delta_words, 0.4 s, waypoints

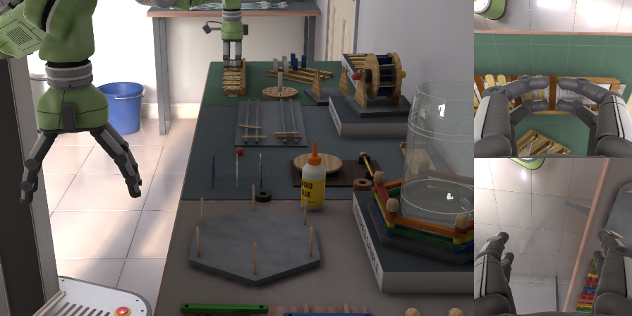R -222 373 793, 0 100 0, 99 0 11, 126, tips 18 -74 147, 18 74 147, -18 74 147, -18 -74 147. L -18 489 1901, 0 100 0, 2 0 100, 11, tips 18 14 130, 18 -13 130, -18 -13 130, -18 13 131. Base. Camera 503, 0 39 92, 100 1 0

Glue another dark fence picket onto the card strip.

R right 0 L right 2 up 13 near 8 tipaway 0 open 2t500500500i500497501m500498501r500501500 B500500500
